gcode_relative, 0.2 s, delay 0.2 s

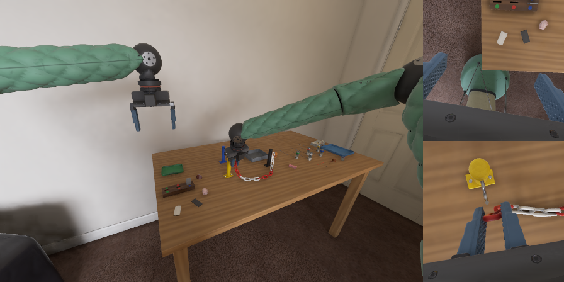R 783 -284 112, 33 -10 -94, 19 -97 17, 20. L 686 67 367, 0 0 -100, 0 -100 0, 110. Camera 153 -20 518, 90 -20 -38, -21 -98 0

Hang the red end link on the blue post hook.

T1 G91 G1 X21.0 Y-14.4 Z4.2 A2.5 B0.4 C-0.4 S0.0
